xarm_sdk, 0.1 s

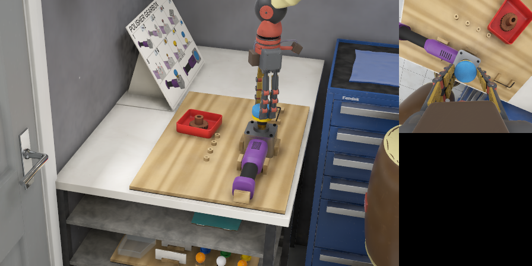R 503 -87 147, 0 0 -100, 43 -90 0, 57. Base. Camera 385 1549 943, 15 -87 -48, -98 -19 2
arm.set_servo_cartesian([503.2, -87.5, 147.2, 179.9, 0.1, 25.6])
arm.set_gripper_position(369)
base.move(0.0, 0.0, 0.0)

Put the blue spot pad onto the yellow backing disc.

arm.set_servo_cartesian([502.7, -87.6, 139.1, 180.0, 0.1, 25.5])
arm.set_gripper_position(277)
